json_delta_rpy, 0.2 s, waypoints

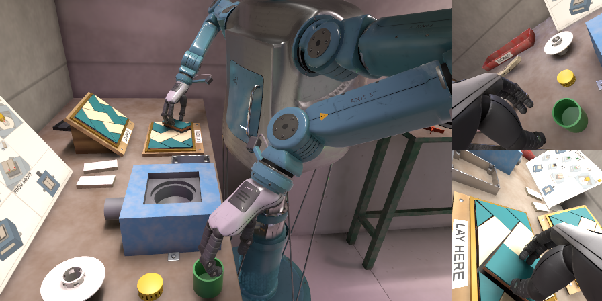R 238 -326 56, 0 0 -100, 86 51 0, 34, tips 14 24 124, 23 72 125, 7 74 125. L 328 394 112, 0 0 -100, -95 -30 0, 42, tips 15 -18 124, 23 -75 125, 7 -75 126. Base. Camera 481 707 490, -35 -81 -47, -92 38 5

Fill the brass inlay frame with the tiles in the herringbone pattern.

{"right": {"position": {"x": -0.1, "y": -0.1, "z": 0.1}, "rotation": {"roll": 0.1, "pitch": 0.1, "yaw": 0.0}, "grip": 0.20, "thumb": {"thumb_x": 1.9, "thumb_y": 12.5, "thumb_z": -2.9}, "index": {"index_x": -0.7, "index_y": -5.0, "index_z": -0.9}, "middle": {"middle_x": -0.3, "middle_y": -5.8, "middle_z": -1.6}}, "left": {"position": {"x": 0.1, "y": 0.1, "z": -0.1}, "thumb": {"thumb_x": 0.1, "thumb_y": 0.3, "thumb_z": 0.0}, "index": {"index_x": -0.1, "index_y": 0.7, "index_z": 0.1}}}
